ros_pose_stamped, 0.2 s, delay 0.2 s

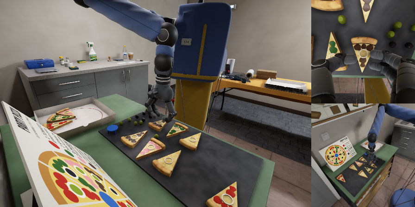R 621 -57 48, 0 -3 -100, -38 -93 3, 28, tips 0 -26 159, 15 24 160, -15 25 160. Base. Camera 1193 135 394, -85 -32 -41, -36 93 2
pose: {position: {x: 0.6207, y: -0.0574, z: 0.0482}, orientation: {x: 0.981, y: -0.192, z: 0.002, w: 0.014}}
gripper: {position: 0.0283}
thumb: {thumb_x: 0.0000, thumb_y: -0.0260, thumb_z: 0.1589}
index: {index_x: 0.0152, index_y: 0.0244, index_z: 0.1600}
middle: {middle_x: -0.0152, middle_y: 0.0252, middle_z: 0.1599}
base: {forward: 0.0000, left: 0.0000, turn_left: 0.000}

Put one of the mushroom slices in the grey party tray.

pose: {position: {x: 0.6209, y: -0.0576, z: 0.0442}, orientation: {x: 0.981, y: -0.193, z: 0.002, w: 0.011}}
gripper: {position: 0.0285}
thumb: {thumb_x: 0.0000, thumb_y: -0.0259, thumb_z: 0.1589}
index: {index_x: 0.0152, index_y: 0.0245, index_z: 0.1599}
middle: {middle_x: -0.0152, middle_y: 0.0255, middle_z: 0.1606}
base: {forward: 0.0000, left: 0.0000, turn_left: 0.001}
